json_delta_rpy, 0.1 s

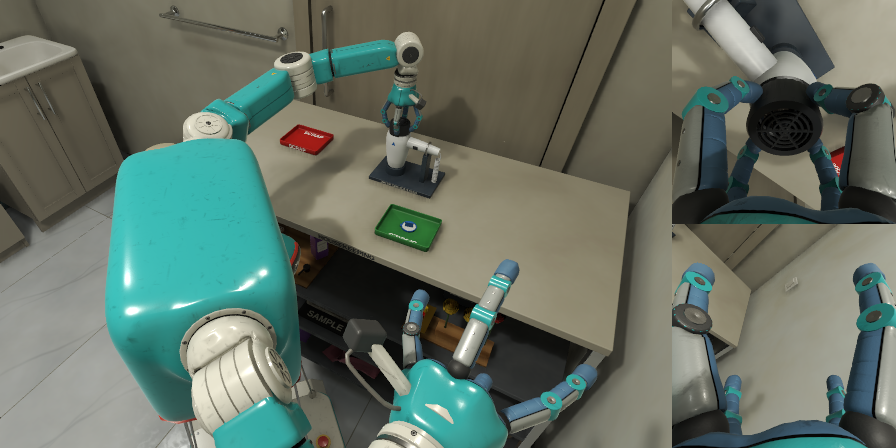R 266 -390 468, 83 55 -7, 56 -82 13, 126, tips 0 -73 123, 72 0 123, 0 72 123, -72 0 123. L 569 423 171, 0 0 -100, -64 -77 0, 51, tips 0 33 122, 32 0 123, 0 -32 123, -33 0 123. Base. Camera 75 -544 796, 21 70 -69, 95 -30 -1

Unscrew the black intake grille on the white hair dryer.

{"left": {"rotation": {"roll": 0.1, "pitch": 0.1, "yaw": 11.4}, "grip": 0.29}}
